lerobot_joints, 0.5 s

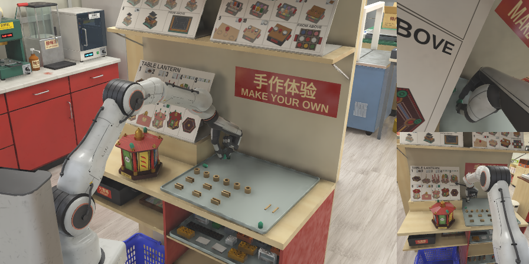R joints 21 38 75 -40 44 36, 757 -321 50, -1 1 -100, 63 -77 -1, 0, tips 21 51 176, 24 83 177, 8 62 90, -14 59 81, -31 59 73. Torso joints 453. Base. Camera -814 -572 831, 90 21 -39, 22 -97 0
{"j1.pos": 21.3, "j2.pos": 37.8, "j3.pos": 75.3, "j4.pos": -39.9, "j5.pos": 43.8, "j6.pos": 36.2, "grip.pos": 0, "thumb_x.pos": 20.7, "thumb_y.pos": 51.1, "thumb_z.pos": 175.6, "index_x.pos": 24.2, "index_y.pos": 83.1, "index_z.pos": 176.9, "middle_x.pos": 8.4, "middle_y.pos": 62.2, "middle_z.pos": 90.2, "ring_x.pos": -14.3, "ring_y.pos": 59.0, "ring_z.pos": 80.8, "little_x.pos": -31.5, "little_y.pos": 59.0, "little_z.pos": 73.2, "t1.pos": 453.1, "forward.pos": 0.0, "left.pos": 0.0, "turn_left.pos": 0.0}

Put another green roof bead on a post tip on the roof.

{"j1.pos": 21.3, "j2.pos": 32.2, "j3.pos": 76.5, "j4.pos": -35.2, "j5.pos": 46.5, "j6.pos": 26.6, "grip.pos": 0, "thumb_x.pos": 21.1, "thumb_y.pos": 61.3, "thumb_z.pos": 172.7, "index_x.pos": 24.5, "index_y.pos": 72.3, "index_z.pos": 173.3, "middle_x.pos": 9.4, "middle_y.pos": 64.2, "middle_z.pos": 89.2, "ring_x.pos": -14.3, "ring_y.pos": 61.0, "ring_z.pos": 78.8, "little_x.pos": -31.1, "little_y.pos": 59.4, "little_z.pos": 72.3, "t1.pos": 453.1, "forward.pos": -0.1, "left.pos": -0.1, "turn_left.pos": 0.0}
